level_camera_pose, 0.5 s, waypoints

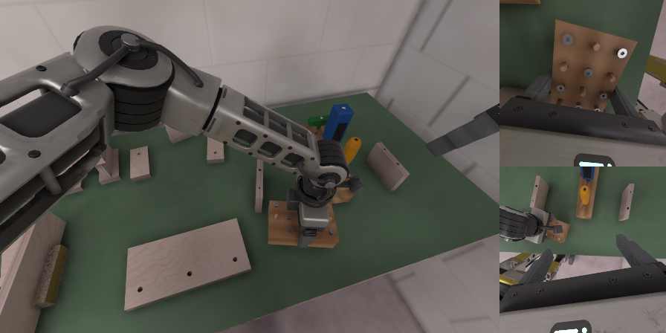R 299 193 226, -17 94 30, 87 0 49, 110. L 121 466 222, 0 100 0, -6 0 -100, 90. Base. Head 0 50. Camera 537, 0 77 64, 100 0 0
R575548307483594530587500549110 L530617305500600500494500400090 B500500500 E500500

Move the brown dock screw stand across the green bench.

R575548306 L531627305500600500501500400080 E501500
